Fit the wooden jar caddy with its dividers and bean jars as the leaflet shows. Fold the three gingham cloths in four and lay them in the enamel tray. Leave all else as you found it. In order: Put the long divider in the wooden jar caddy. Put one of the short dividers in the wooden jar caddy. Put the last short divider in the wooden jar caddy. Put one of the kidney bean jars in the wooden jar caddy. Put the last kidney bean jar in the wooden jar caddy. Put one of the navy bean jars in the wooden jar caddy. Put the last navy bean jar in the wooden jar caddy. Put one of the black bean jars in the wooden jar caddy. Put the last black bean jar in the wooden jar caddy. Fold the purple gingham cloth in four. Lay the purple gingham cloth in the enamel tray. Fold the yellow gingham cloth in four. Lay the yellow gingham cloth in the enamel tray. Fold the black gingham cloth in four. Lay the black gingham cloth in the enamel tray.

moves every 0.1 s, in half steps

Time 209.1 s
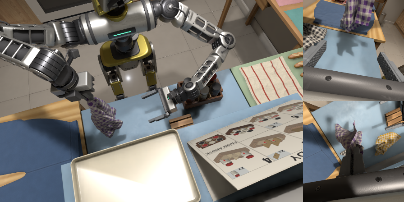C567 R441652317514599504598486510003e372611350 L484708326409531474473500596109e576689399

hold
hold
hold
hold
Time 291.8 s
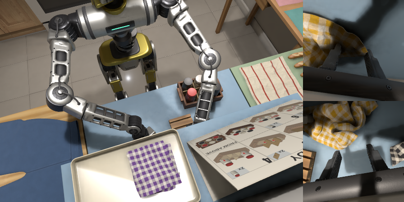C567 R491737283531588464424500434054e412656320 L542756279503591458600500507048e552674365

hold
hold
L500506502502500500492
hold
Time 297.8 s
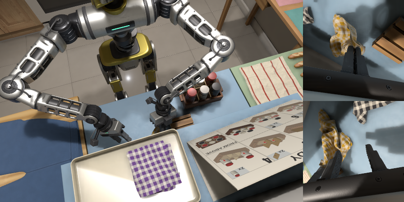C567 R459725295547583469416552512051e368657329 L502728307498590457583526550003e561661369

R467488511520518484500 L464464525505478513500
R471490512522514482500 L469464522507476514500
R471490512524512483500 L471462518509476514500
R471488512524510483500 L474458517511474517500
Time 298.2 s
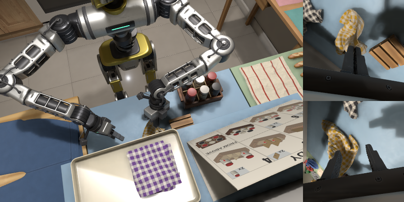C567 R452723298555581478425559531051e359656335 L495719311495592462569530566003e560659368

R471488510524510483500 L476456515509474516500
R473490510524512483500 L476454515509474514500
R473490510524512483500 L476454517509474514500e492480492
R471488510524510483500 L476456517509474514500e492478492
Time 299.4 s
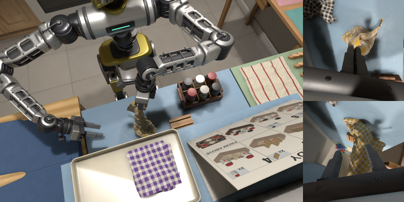C567 R433714304582558500464550579051e342659353 L479688321481595476508526596003e555648364

R482486508524512483500 L484446509510480510500
R482486508526510483500 L486442509508484508500
R481484510526502483500 L490438508509488506500e488464497
R483482513526498483500 L491440504511488506500
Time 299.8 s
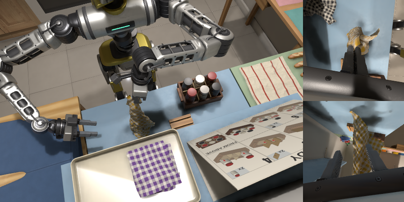C567 R429710306589546506474538589051e340659357 L477675323478596480495519598003e552642363

R485482513528496484500 L491440504511488506500
R485480511528496484500 L491440504509488506500
R489478512526496483500 L491438504509488506500
R492480510526494483500 L493438505511488506500
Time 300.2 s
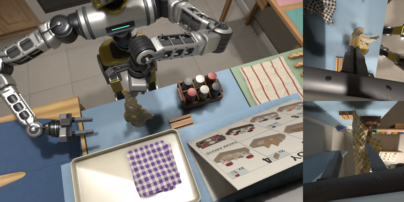C567 R426706309593532518475521594051e341660356 L475661324475596486485511598003e549635362

R494480511527494481500 L493438505511488506500
R494480511526496483500 L491440504509488506500
R492482510526496485500 L491444504509488506500
R492484508523496487500e506500491 L493450505507490506500e487470505
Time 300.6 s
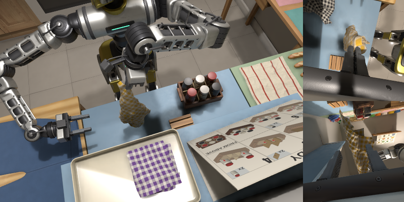C567 R425702311595515526473505596051e342662355 L473648325472595490476503597003e545629362

R497488505517498489500 L495462503505492505500
R497490503510498492500 L496474501503494503500
L498488502
R500498500502500498500
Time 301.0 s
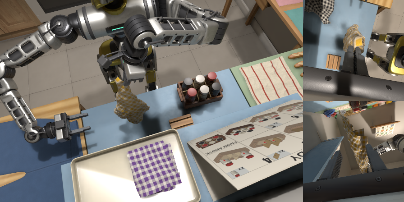C567 R424700312596509528472500596051e342662354 L472643326471595491472500596003e543625363

hold
hold
hold
hold
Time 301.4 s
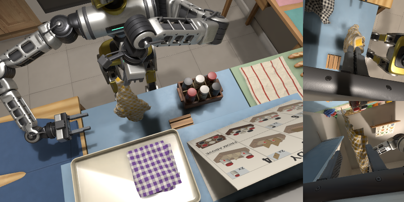C567 R424700312596509527473500596051e342662354 L472643326471595491472500596003e543625363

hold
hold
hold
hold
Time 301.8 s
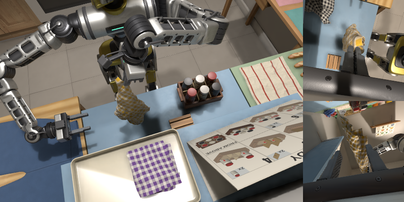C567 R424700312596509527473500596051e342662354 L472643326471595491472500596003e543625363

hold
hold
hold
hold
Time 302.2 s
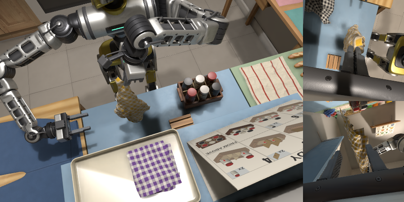C567 R424700312596509527473500596051e342662354 L472643326471595491472500596003e543625363

hold
hold
hold
hold
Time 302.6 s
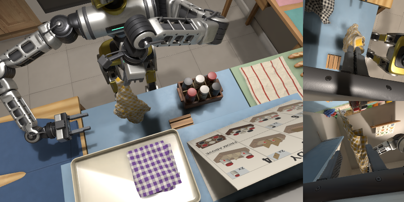C567 R424700312596509527473500596051e342662354 L472643326471595491472500596003e543625363

hold
hold
hold
hold
hold
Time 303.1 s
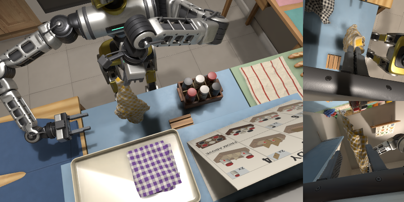C567 R424700312596509527473500596051e342662354 L472643326471595491472500596003e543625363

hold
hold
hold
hold
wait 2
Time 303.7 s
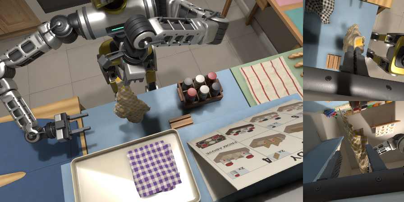C567 R424700312596509527473500596051e342662354 L472643326471595491472500596003e543625363

hold
hold
hold
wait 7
L500498500502494500500
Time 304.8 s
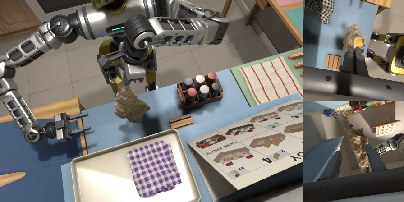C567 R424700312596509527473500596051e342662354 L472643326471595491472500596003e543625363

L500498500504490501500
L500500500506484501500
L500500498506476501500
L500500498508472502500
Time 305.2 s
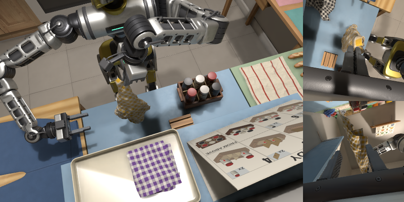C567 R424700312596509527473500596051e342662354 L472643325471595491460497592003e543625363

L500500500508472502500
L500500500508470502500
L500500500510470502500
L500500500510470502500
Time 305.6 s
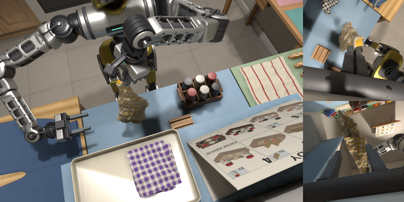C567 R424700312596509527473500596051e342662354 L472643325472596491441490580003e543624363

L500500500508470502500
L500500500508470502500e501488506
L500500500508470502500
L500500500508470502500
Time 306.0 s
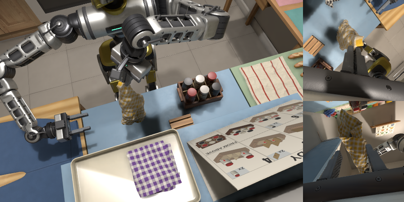C567 R424700312596509527473500596051e342662354 L472643325473596490424485563003e543622364

L500500500510470502500
L500500500510470502500
L500500500508470502500
L500500500508470502500
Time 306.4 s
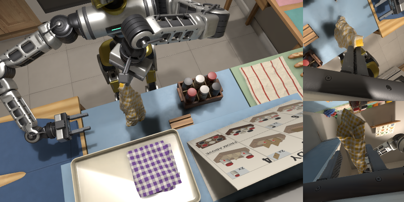C567 R424700312596509527473500596051e342662354 L472643325474596491412480543003e543621365

L500500500510470502500
L500500500510470502500
L500500500508470500500
L500498500508470500500e498486508
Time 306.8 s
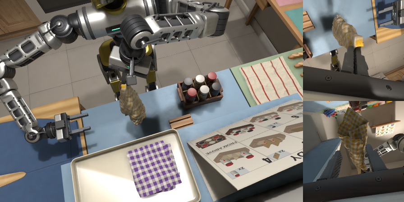C567 R424700312596509527473500596051e342662354 L472643325475596491405477519003e542619365

L500498502508472502500
L500500500508470502500
L500502500510470502500
L500500500510470502500
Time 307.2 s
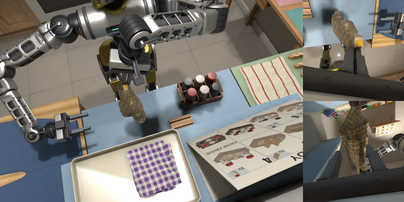C567 R424700312596509527473500596051e342662354 L472643325476597492403475496003e542617366

L500498500508470502500
L500500500508470502500
L500500500508470502500
L500500500508472502500
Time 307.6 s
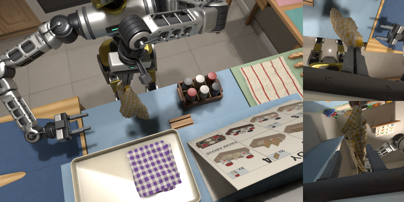C567 R424700312596509527473500596051e342662354 L472643325476597493407475472003e541616367

L500500500508476502500
L500500500506482501500
L500500500504488501500
L500500500502494500500
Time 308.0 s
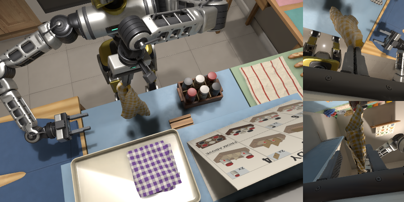C567 R424700312596509527473500596051e342662354 L472643325476597494413476457003e541615367

L500500500500498500500
hold
hold
hold
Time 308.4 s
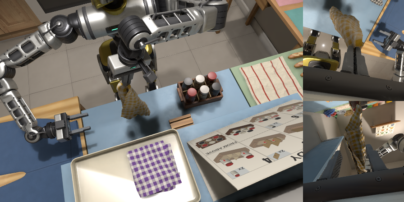C567 R424700312596509527473500596051e342662354 L472643325476597494413476457003e541615367

hold
hold
hold
hold
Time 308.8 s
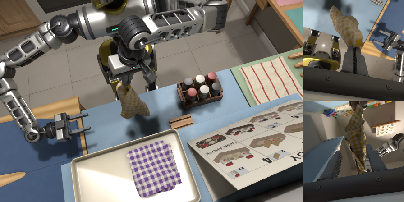C567 R424700312596509527473500596051e342662354 L472643326476597494413476457003e541615367

hold
hold
hold
hold
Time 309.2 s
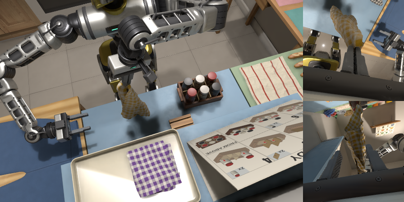C567 R424700312596509527473500596051e342662354 L472643325476597494413476457003e541615367

hold
hold
hold
hold
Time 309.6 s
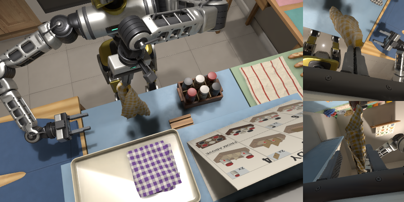C567 R424700312596509527473500596051e342662354 L472643325476597494413476457003e541615367

hold
hold
hold
hold
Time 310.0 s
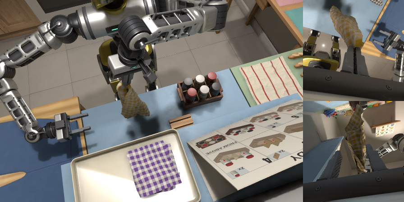C567 R424700312596509527473500596051e342662354 L472643325476597494413476457003e541615367

hold
hold
hold
hold
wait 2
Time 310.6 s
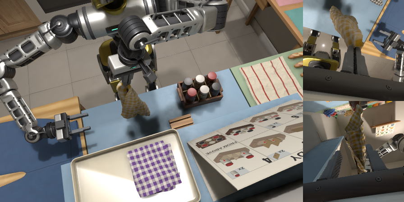C567 R424700312596509527473500596051e342662354 L472643325476597494413476457003e541615367

hold
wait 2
R508502500500500498497
R518504500501500496500
R531504501502500492500
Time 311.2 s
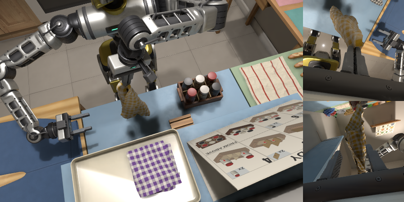C567 R426700312596507527472500596051e343663353 L472643326476597494413476457003e541615367

R541506501504500491500
R549508501505500489497
R553508501503500486494
R553508501503500486500
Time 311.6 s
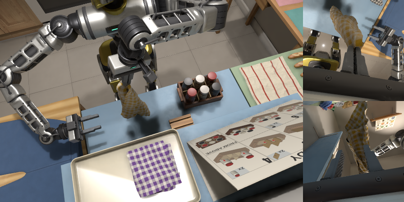C567 R437702312596498528472500596042e348667348 L472643325476597494413476457003e541615367

R553508500503500486497
R553506500503500486500
R553508501505500487500
R549508501505500489500e531524480
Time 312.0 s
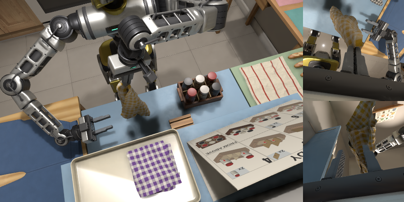C567 R448704312595487528472500596039e355674343 L472643325476597494413476457003e541615367

R543506501503502488497e531520480
R533504501502502492500
R522504501501500494500
hold
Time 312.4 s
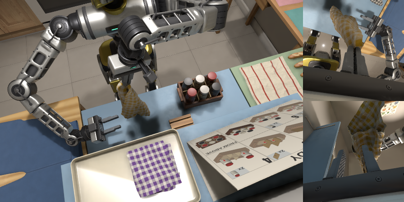C567 R456705312594480527472500596036e360678340 L472643326476597494413476457003e541615367

hold
R500500500
hold
hold
R500496502502504502500
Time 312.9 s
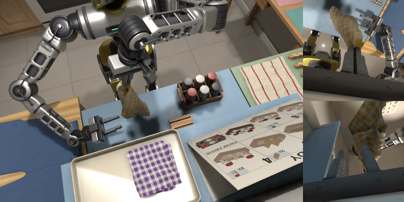C567 R456705312594480527472500596036e360678339 L472643325476597494413476457003e541615367

R500494502501508506500
R497490503500512508500
R497484503500514510497
R497482503499518512500
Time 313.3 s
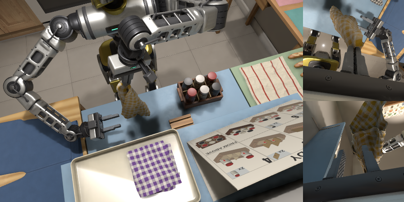C567 R456703313597485519481498598033e355675343 L472643325476597494413476457003e541615367

R497482505499520514500
R496480507499520514500
R495480505499520514500
R495482505501522515500
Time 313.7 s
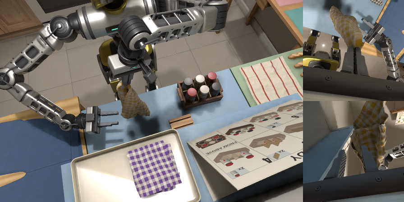C567 R455698314600496503496498600033e347669349 L472643326476597494413476457003e541615367

R495482505501522515496
R494480507499520514500
R495480505499520514500
R497482505499518512500
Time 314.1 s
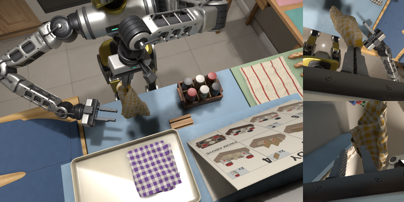C567 R454694315599507487513498599029e341664356 L472643326476597494413476457003e541615367

R497484505500516510500
R495490503500514508500
R496494501501510506500
R500496502
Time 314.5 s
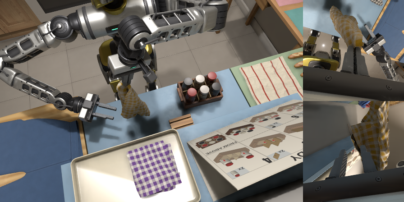C567 R453691316596514476524499597029e339662360 L472643326476597494413476457003e541615367

hold
hold
hold
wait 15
R504500499
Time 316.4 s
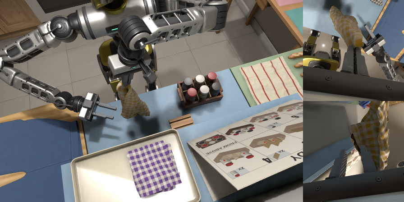C567 R453691316596514476524499597029e339661360 L472643325476597494413476457003e541615367

R509502496
R515504495
R522504495
R528502496
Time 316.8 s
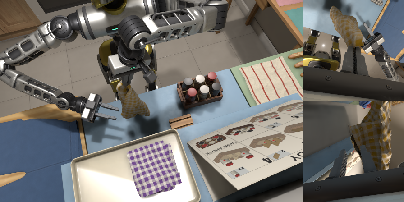C567 R457692315596514476524500597029e341664357 L472643325476597494413476457003e541615367

R528504496
R526504495
R524502495
R519502496
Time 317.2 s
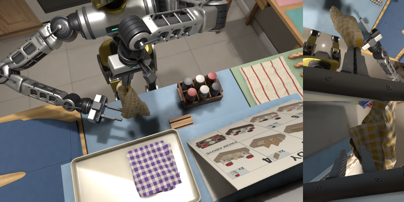C567 R463692314596514476524499597029e344668353 L472643325476597494413476457003e541615367

R511502496
R504502499
hold
hold
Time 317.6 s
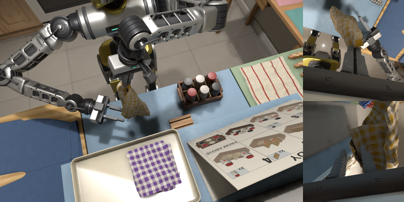C567 R464693314596514476524499597029e346669351 L472643326476597494413476457003e541615367

hold
R500500500500500500484
hold
hold
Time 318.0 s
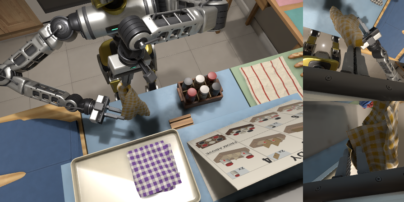C567 R464693314596514476524500597013e346669351 L472643325476597494413476457003e541615367

hold
R500500500500500500487
hold
R500500498
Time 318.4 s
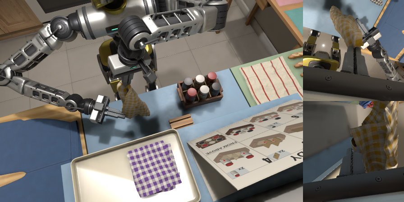C567 R464693314596514476524500597002e346669351 L472643326476597494413476457003e541615367

hold
hold
hold
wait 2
R496498501499500504500 L502500502498504500500
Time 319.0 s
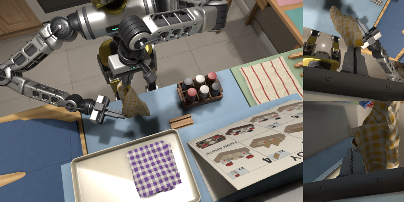C567 R464693313596514476524500597002e346669351 L472643325476597494413476457003e541615367

R491496502498498508500 L503500503497508497500
R489496502497496512500 L505500505495512497500e505494507
R484494500498498516500 L507500508493516496500
R480494500498498516500 L507500506493518496500
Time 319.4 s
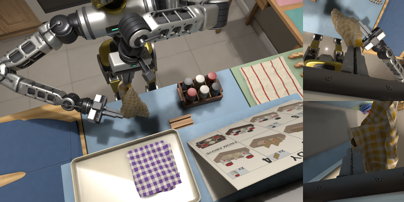C567 R462692314595522478522503597002e345660350 L473643327478597492409476466003e542615368

R482494500497498516500 L507502506495518497500
R484494500497498516500 L507504506495516497500
R483494502497496516500 L507502508493516496500
R481492502496496518500 L507502508493518496500
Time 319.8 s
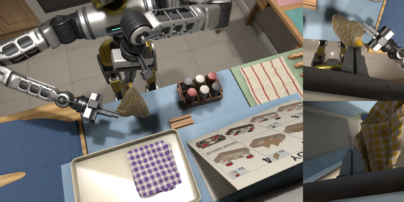C567 R458690314592532479520508598002e344646351 L475644328479597489405477480003e544615369

R483492502498498516500e503450507 L507502506493516496500
R487494501500498510500e500478508 L505502503495512497500
R490496500498498508500e498494508 L503502503496510499500
R490496500498498508500e492500510 L502502502496510499500
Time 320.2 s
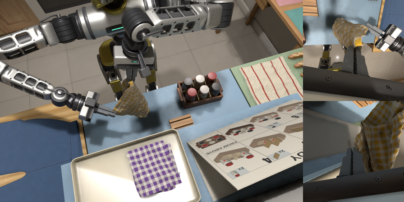C567 R455689314589540480517511598002e344640352 L476644329480597487403479491003e546616369

R492496500498498508500e490504510 L503502503497510497500
R488496499497500512500e496502509 L503504505497512497500
R482494500498498516500e493494515 L505506505493516496500
R479490502498496520500e493490515 L507508508491520496500
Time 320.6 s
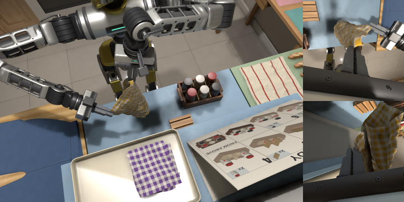C567 R452688314586548481515513598002e343640355 L477645330481597485402481501003e547617370

R477490503495496521500e493494515 L508510508491524496500
R477492503495498521500e493498513 L509510506491524496500
R477492503497498522500e494506509 L507512508491524494500
R477490503497496522500e494504507 L505512507491524494500
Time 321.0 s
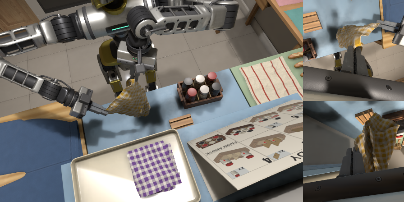C567 R446686315577561481510518598002e341639358 L479648332481597482403485520003e550619371

R479490503495496521500e497504503 L505514505491524496500
R479490502495496521500e500504500 L507514506491524496500
R479492503498496520500e500500500 L507516508491522496500
R479490503498496520500e502494498 L505518507489522495500
